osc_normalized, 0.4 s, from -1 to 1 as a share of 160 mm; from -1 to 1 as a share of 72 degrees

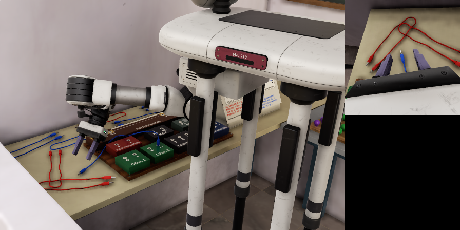R 646 149 871, -9 68 -73, 99 13 0, 57. Base. Camera -440 1020 1676, 55 -72 -42, -79 -61 3

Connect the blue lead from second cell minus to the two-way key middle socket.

[-0.048, 0.030, -0.271, -0.005, 0.002, 0.052, 0.52, 0.000, 0.000, 0.000]
